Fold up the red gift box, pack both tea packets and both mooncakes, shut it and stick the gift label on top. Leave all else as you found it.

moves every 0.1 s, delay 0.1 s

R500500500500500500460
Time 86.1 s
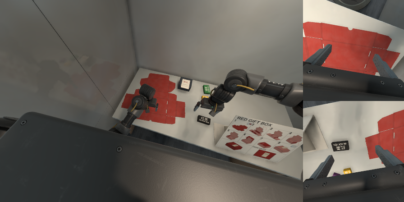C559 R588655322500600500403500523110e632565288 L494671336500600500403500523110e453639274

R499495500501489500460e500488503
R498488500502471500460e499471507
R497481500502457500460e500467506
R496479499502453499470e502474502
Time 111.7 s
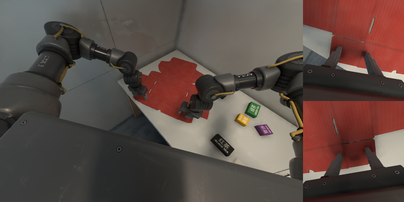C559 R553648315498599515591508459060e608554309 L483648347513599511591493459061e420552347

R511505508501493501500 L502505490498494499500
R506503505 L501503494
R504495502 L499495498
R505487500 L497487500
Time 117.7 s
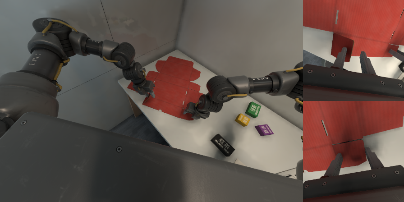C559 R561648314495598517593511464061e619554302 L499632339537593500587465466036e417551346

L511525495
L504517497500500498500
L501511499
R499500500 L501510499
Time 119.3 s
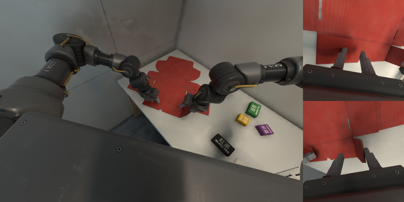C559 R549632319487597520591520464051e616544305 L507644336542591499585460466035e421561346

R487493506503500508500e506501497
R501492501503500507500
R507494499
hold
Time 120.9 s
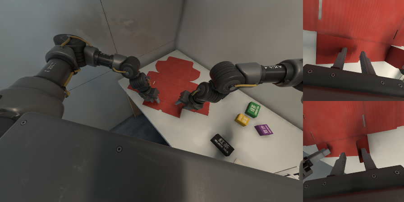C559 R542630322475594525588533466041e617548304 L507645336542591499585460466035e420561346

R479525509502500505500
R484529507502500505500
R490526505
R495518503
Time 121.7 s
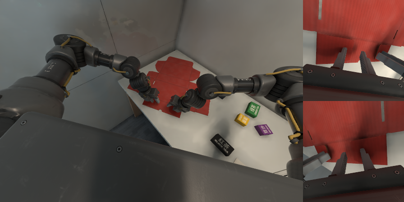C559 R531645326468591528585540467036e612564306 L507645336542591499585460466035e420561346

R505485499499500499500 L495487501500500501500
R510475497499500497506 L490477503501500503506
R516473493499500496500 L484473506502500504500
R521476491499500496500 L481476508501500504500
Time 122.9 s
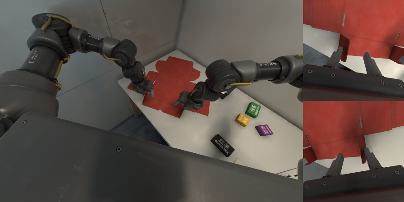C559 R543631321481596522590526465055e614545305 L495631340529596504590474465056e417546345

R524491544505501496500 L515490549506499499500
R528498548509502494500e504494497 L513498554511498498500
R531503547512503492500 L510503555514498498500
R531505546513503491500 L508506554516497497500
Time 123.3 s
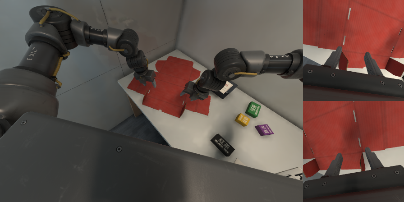C559 R552627334486596526591523465060e618541303 L498627356528595509590477464060e420542346

R533507545514503490500 L508507556517497497500
R533507546514502491500 L508506556517497497500
R533506546515503490500 L508506557518497497500
R533506546515503490500e499510501 L508506556518497497500e508513502
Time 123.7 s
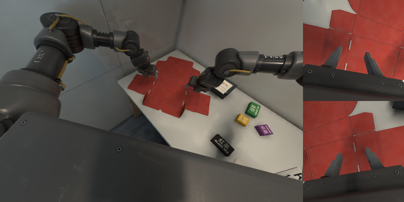C559 R567630355500589545592517465060e619544302 L502630381531589532591482463060e423546347

R532506545515503490500e498510501 L508506555518497497500e511514502
R532505545515502491500e499511501 L508505554517497497500e513516501
R531506545514502491500 L509507554516497497500e516519500
R530508545512502492500 L510507554515498497500
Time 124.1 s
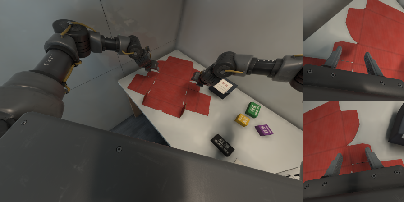C559 R580631374513578561593512465060e618547303 L505632403532578554592488463060e428551348

R526510545509502494500 L512510551512498498500
R524517544507502496500 L513517547508499499500
R519519541 L515520543504499499500
R516522537502500499500 L515522538
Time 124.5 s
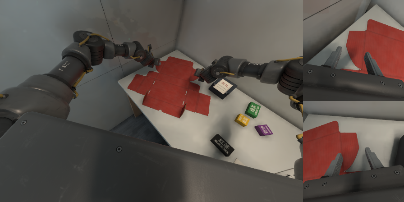C559 R591637392521568570593509463060e614554305 L509637424532568566593491463060e439561347

R509521525 L511521525
R503519511 L505518511
R498514502 L501514501
R497509500 L501510498
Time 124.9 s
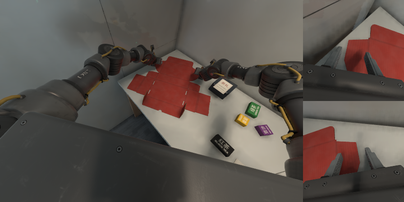C559 R595644403522567571593508463060e607562307 L513644435532567567593491464060e455571343

R497506500 L501506499
R498506500 L502506499
R499504500 L502504499
hold
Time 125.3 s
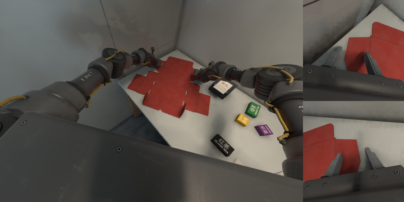C559 R595648403522566571593508463060e605565308 L513648435532567567593491464060e458574343

hold
R490504505 L509504499
R483503509 L516503498499501499500
R483501510 L516501498
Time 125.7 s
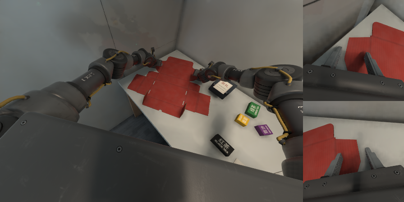C559 R594648404523566571593508463061e605565309 L514648435532567568593492464060e459575343

R492498506 L508498501
R494494503 L506494499
R494489502 L506489498
R493486501 L507486496
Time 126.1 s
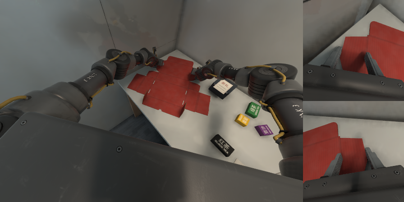C559 R591647405523567571593507463061e601565310 L516648435531567567593492464061e461574341

R492486501 L507487496
R497492500501500503500 L503493498499501497500
R502499498502499506500 L497500501498501495500
R505509497503499508500 L494509502497501493500
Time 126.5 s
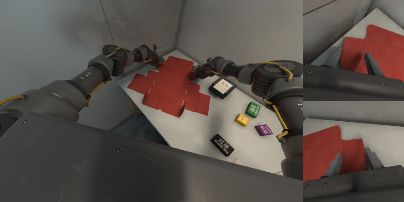C559 R591643406523567571592508462061e603562310 L517643435532567567593491464061e459571343

R505515498503499508500 L496514501496501492500
R499513500501500501500 L501512499497501494500
R493506503498500494500 L507504497
R491503503 L509497497
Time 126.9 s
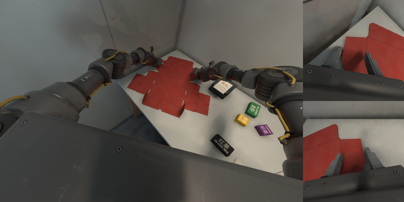C559 R592647405518566573592516463060e606566308 L515647435539566564591482464060e457575342

L508492497
L510487496
R495500501500499501500 L513484495
L516481493
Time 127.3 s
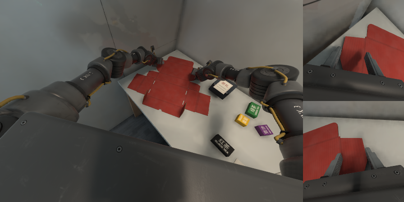C559 R592647405522566571592510462061e603566309 L517644435538566565592482464062e457573343

L520479491
R493500502 L526480489499501497500
L530485487498501495489
L530491487497501494500
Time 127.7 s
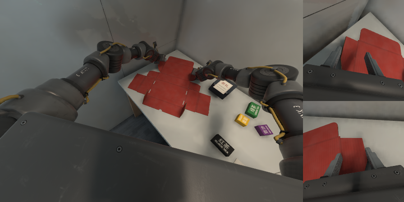C559 R592648405523567571592509462062e602566309 L520637434538566565592482465061e457567345

L523494491497501493487
L509494496497501492500
L498494501497500492494
L508505497497500493500
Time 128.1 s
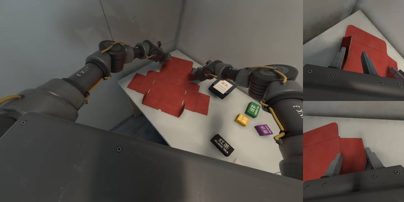C559 R591647406522567571592510463061e602566309 L531633429544565562590474464042e458567344

L525520490497500493500
L530529487497501493500
L521528491498500494500
L510522495
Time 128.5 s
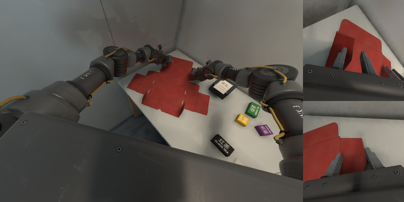C559 R590647406521567571592510463060e602566309 L537638427551562560586462466036e462573342

L504515498
L501509500
R499500500500500501500 L501509499
R498499501502500505500
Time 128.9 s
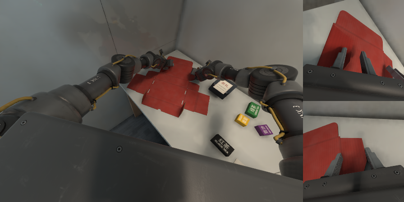C559 R590647406521567572592510463060e602566310 L540644426553560560585459466036e468578339

R496497503503500508500
R495495503503500507500
R494492504
R492488504
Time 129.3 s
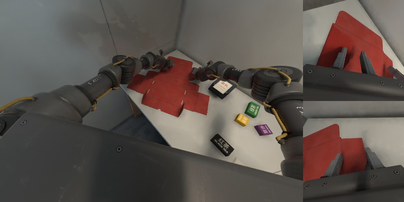C559 R590646406517566573591518463061e605566309 L540644427553560560585460466036e468578339

R489485505
R486482507e495486505
R483481508
R479481510500499502500
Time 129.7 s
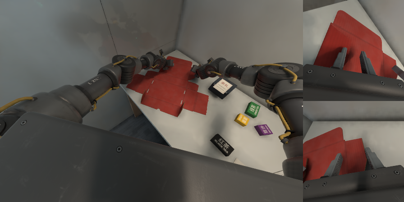C559 R587640407517566574591518463061e605562310 L540644427553560561585460466036e468578339

R475484511501499504490 L499510498
R472491512502499506500
R478495511502500507487
R493494505502500507500
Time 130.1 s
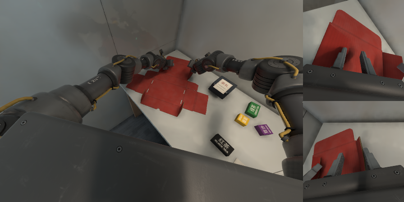C559 R580634410514565574591522464051e601559312 L540644427553560561585460466036e468578339

R505493500503500507494
R494505504504500507500
R475522512503500507500
R469532514502499507500
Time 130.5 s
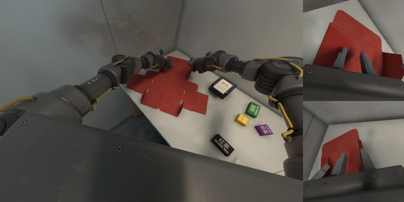C559 R577631411508563577588531464037e603560311 L540644427553560561585460466036e468578339

R478532511502500506500
R489526505
R495518502
R499510502
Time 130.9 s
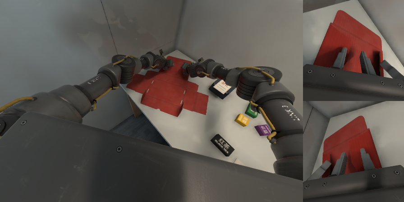C559 R567642415503561579585540466037e594570312 L540644427553560561585460466036e468578339

L499509498
R500501501 L498505499
R502497500 L498500499
R506488499499499499500 L496491501498500502500
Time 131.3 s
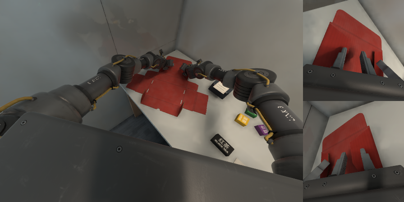C559 R567644415503561579585540466036e593572312 L540644426553560560585460466036e468578339

R512479497498500497505 L491482504500500503505
R524470492498500494500e522470498 L479470509502500505500
R530468488497500493513 L470469511502500506513e471470515
R519482492497500493500 L481481508502500507500
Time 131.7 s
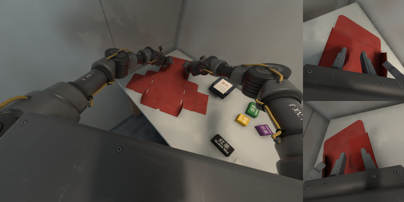C559 R569638414504562578586538465040e598564311 L537639427551562560586462466037e460572342

R501501500496500493477 L498498500502501507506
R501515504494500489500 L504506498502501506500
R514519504492500485500 L498503502
R521519502491500483500 L493500503501499502500
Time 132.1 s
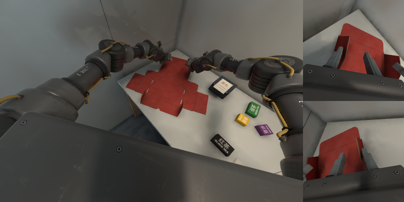C559 R576634412512565575590524464037e597560312 L532633429545565562589473464055e459566344

R521517501491500483500 L493499502501500502500
R514510500494500489500
R506504499497500495500 L499500501
R502501499
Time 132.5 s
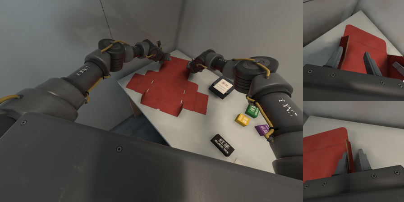C559 R583641413526569567593501463027e587563315 L530633430543565563590475464055e458565344

hold
R500500500
hold
R499500500500500501496 L497492492
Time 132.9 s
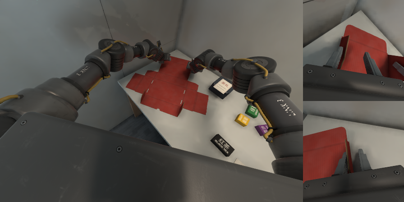C559 R584641413527570567593500463027e586563315 L530633430543565563590475464055e458565344

R499499500 L493478478500500501500
R498499501 L491473464501502502540
R497498501500500499496 L494483452501506504540
R498499500500500500496 L499496447501508506540
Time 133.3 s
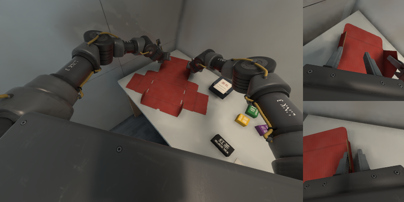C559 R583641413526570567593500463021e586563315 L527626420543565563590477462055e448559347

R499500501500500500496 L502503445501509507540e484487502
R499500501501500500496 L503504445501509508531
R498500501501500500496 L502505444501509508500
R497499500500500500496 L502505445502510508500
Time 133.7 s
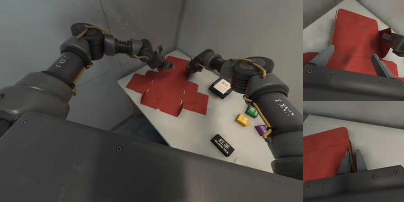C559 R583641413527570567593500463015e585564315 L528626401544568559587485453098e440554348

R497499501500500500497 L502506444502510508500
R498499501500500500497 L501507446501509507500
R499500501 L500511446501508507500e510498501
R499500501500500500497 L496517449501506506500e511503500
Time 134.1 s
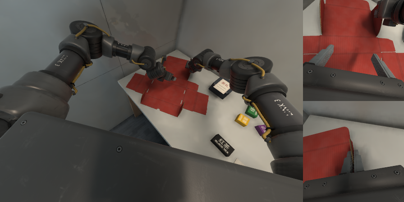C559 R582640414527569567593500463005e584564315 L529628379544571555581495441100e440552348

R498500501 L492524452500504504500e508513499
R498499501 L488530458500502502500e503523498
L486535461e500529498
R498499501 L487531467e499525498
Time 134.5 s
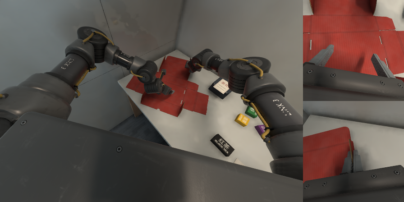C559 R581640414527569567593500463003e583564316 L525638357543573553577501436100e443557348

R499499500500500500505 L491521477
L495513487
R500500500 L498510495
L499510499
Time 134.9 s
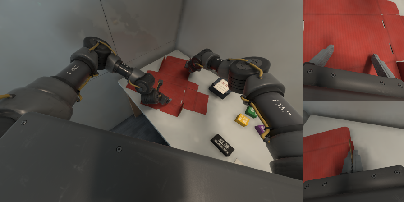C559 R581640414527569567593500463003e583564316 L522647349543573553577501436100e443565347

L500510501
R498490496499500501500 L499511501
R495472488495500502500
R491458479492500504505
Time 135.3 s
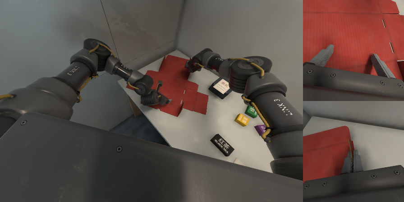C559 R581638414527569567593500463003e584563316 L522648349544572554577500436100e442567347

R488454472491500504500
R486457467490500504500
R484461464490500504500e515462495
R482467460490500505500e513464494
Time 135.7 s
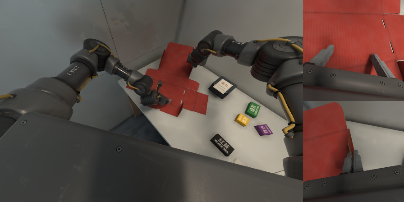C559 R576620402524577560593500463003e593548315 L522648349545571554577500436100e441567347

R481472457490500506500e514470492
R479478453490500507500
R478484451490500507500e513477491
R477491450493500507500e509471491
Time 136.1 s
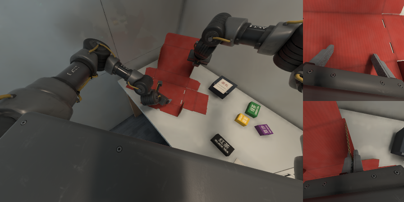C559 R569608384519584551593501463003e599535312 L522647349545571554577500436100e441567347

R476498449e504470492
R476505449499500505500e498473494
R476511451501500504505e495482497
R477518453502500504500e487487501
